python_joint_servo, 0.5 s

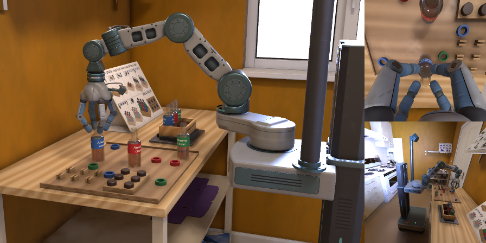R joints 29 -44 36 77 0 67 -31, 652 42 934, 1 0 -100, 69 72 1, 37, tips 0 -28 157, 28 0 157, 0 28 158, -28 0 157. Torso joints 571. Base. Camera -69 1365 1331, 29 -93 -25, -95 -30 1
arm.servo_j([0.504, -0.770, 0.627, 1.346, -0.005, 1.161, -0.536])
arm.gripper.move(0.037)
arm.move_thumb(0.000, -0.028, 0.157)
arm.move_index(0.028, 0.000, 0.157)
arm.move_middle(0.000, 0.028, 0.158)
arm.move_ring(-0.028, 0.000, 0.157)
torso.move(0.571)
base.move(0.000, 0.000, 0.000)

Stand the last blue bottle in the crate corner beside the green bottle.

arm.servo_j([0.505, -0.771, 0.626, 1.346, -0.005, 1.161, -0.536])
arm.gripper.move(0.020)
arm.move_thumb(0.000, -0.020, 0.158)
arm.move_index(0.019, 0.000, 0.158)
arm.move_middle(0.000, 0.018, 0.158)
arm.move_ring(-0.020, 0.000, 0.158)
